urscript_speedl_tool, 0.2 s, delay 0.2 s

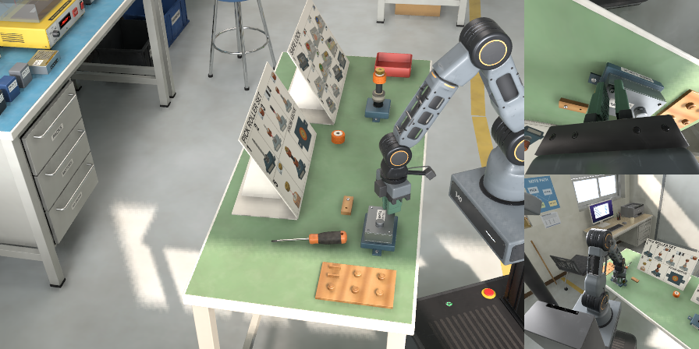R 282 1256 1446, 1 100 0, 35 0 -94, 13. Base. Camera 2142, -3 61 79, 100 5 0

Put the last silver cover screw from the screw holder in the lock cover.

speedl(in_tool([-0.011, -0.022, -0.071, 0.00, 0.00, -0.04]), a=5)
rq_move(220)
set_base([0.000, 0.000, 0.00])
